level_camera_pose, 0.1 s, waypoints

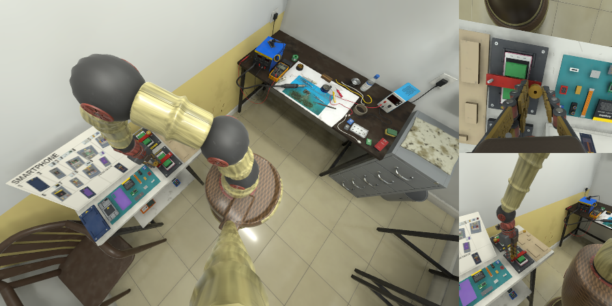R -426 840 264, 1 100 0, -52 1 -85, 25. Camera 1736, 0 93 36, 100 0 0
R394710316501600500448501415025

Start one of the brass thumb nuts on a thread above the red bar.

R394712316500600500448500415021
